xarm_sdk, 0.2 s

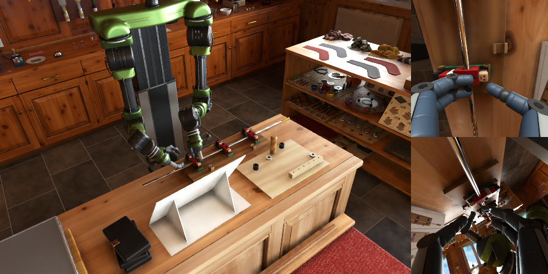R 420 -153 1005, -14 78 -61, -91 14 39, 41, tips 0 -30 145, 12 29 147, -12 29 147. L 421 -56 951, -7 3 -100, 98 -17 -7, 20, tips 0 19 130, 12 -18 130, -12 -19 131. Base. Camera 1503 -664 1967, -69 43 -58, 56 83 -6
right.set_servo_cartesian([420.3, -152.8, 1005.4, 147.5, 43.2, -122.6])
right.set_gripper_position(279)
right.move_thumb(0.0, -29.9, 145.4)
right.move_index(11.5, 28.7, 146.5)
right.move_middle(-11.5, 28.6, 146.5)
left.set_servo_cartesian([421.4, -55.9, 950.8, -175.9, -1.2, 80.4])
left.set_gripper_position(137)
left.move_thumb(0.0, 19.3, 129.5)
left.move_index(11.5, -17.7, 130.5)
left.move_middle(-11.5, -18.7, 130.6)
base.move(0.0, 0.0, 0.0)

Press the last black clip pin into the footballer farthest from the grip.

right.set_servo_cartesian([420.0, -152.7, 1005.5, 147.6, 43.2, -122.6])
right.move_thumb(0.0, -30.2, 145.9)
right.move_index(11.5, 28.5, 147.0)
right.move_middle(-11.5, 28.4, 147.1)
left.set_servo_cartesian([422.6, -55.5, 949.6, -175.5, -1.6, 80.5])
left.set_gripper_position(134)
left.move_thumb(0.0, 19.6, 129.8)
left.move_index(11.5, -16.6, 130.0)
left.move_middle(-11.5, -19.9, 131.1)
base.move(0.0, -0.2, 0.0)
